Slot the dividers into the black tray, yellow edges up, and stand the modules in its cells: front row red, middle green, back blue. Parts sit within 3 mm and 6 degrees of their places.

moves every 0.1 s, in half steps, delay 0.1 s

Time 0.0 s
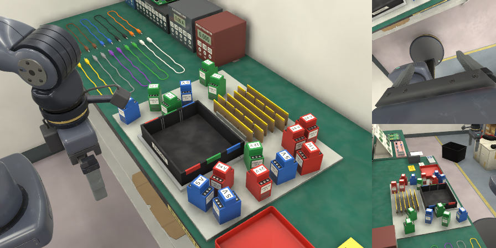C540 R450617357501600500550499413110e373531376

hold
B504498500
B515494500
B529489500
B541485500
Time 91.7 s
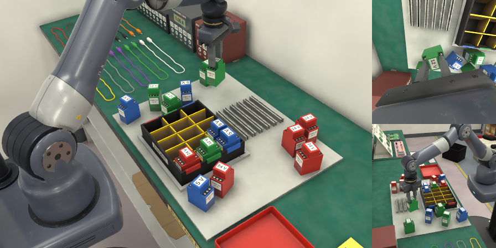C540 R513646493501600500443501418027e461558432

R474456389500506500500
R472478382500510500500
R471490380499516502500
R470496377499522502500
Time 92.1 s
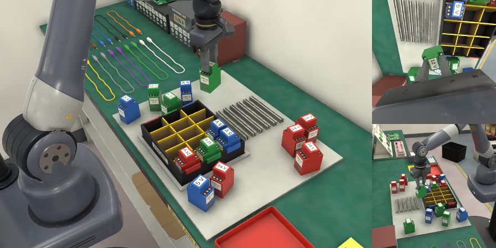C540 R507640468501600501436502423027e452544414

R472498378500528500500
R471500380500530500500
R473506387499528502500
R477512407497524501500
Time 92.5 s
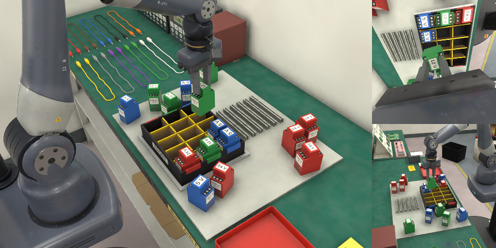C540 R501641442501600502421502438027e443536399

R483514434498520499500
R492516460500514500500
R495514482500508500500
hold
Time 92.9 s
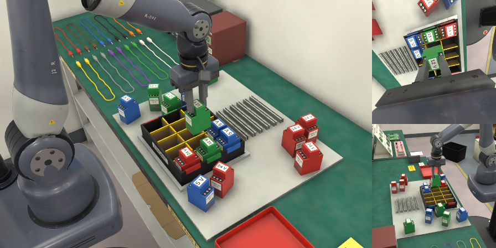C540 R498644432501600502415502448027e441534396

R499500497
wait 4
R500500500
hold
R500500500
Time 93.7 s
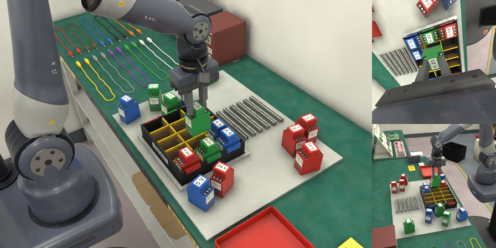C540 R498645432501600501415502448027e441535396

hold
R500498500
hold
R500500500
R501510498497500501500
R501524498
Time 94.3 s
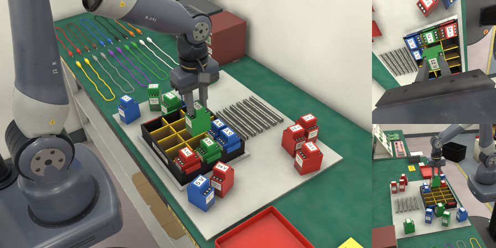C540 R498645432501600501415501448027e441535396

R500542500
R498558499
R500566500
R501566498
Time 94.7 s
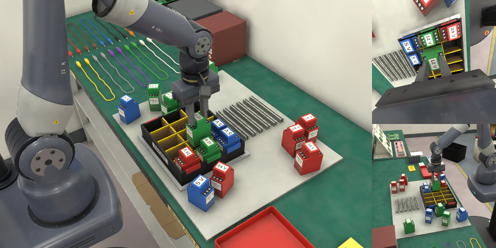C540 R499656432500600500415500448027e447537400

R499552497500500500500
R499536497
R498522499
R500514500500500500516
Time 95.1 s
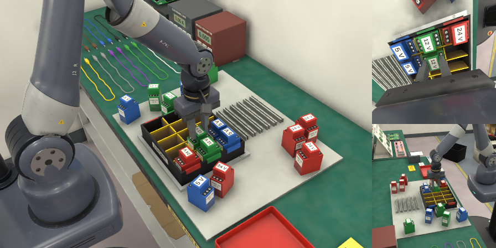C540 R499667432500600500415500448027e454541404

hold
hold
R499498497
hold
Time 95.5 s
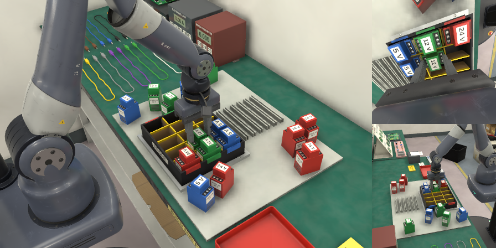C540 R499668432500600500415500448043e456542405

hold
hold
R501488498
R501472498
R498456499500498500500
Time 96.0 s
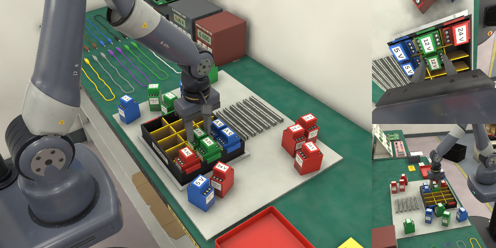C540 R499665432500600500415500448043e454541404

R501446496500496500500
R509456480500490500500
R518474457500484500500
R528490431500478500500
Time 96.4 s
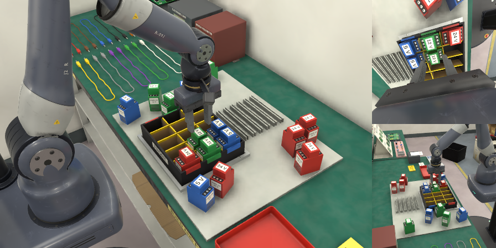C540 R501656428500600500419500441043e449538399

R536498413502476501500
R539502405502474501500
R538506407500472500500
R531512428501476498500
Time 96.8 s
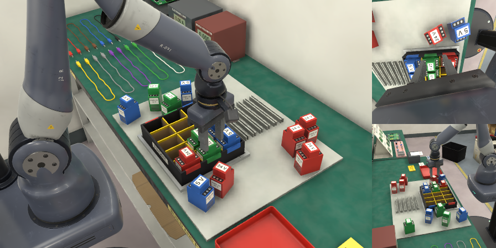C540 R509657408500600501432501426043e452538391

R522516450501482498500
R511518472498488499500
R504514487498492499500
R501508496
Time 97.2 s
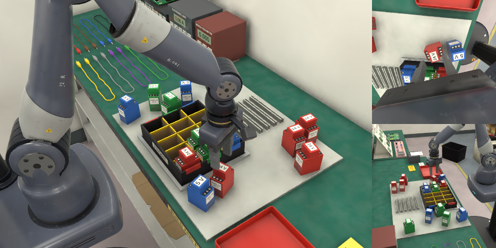C540 R512660401500600501440501420043e456539389

hold
hold
hold
hold
R499508497
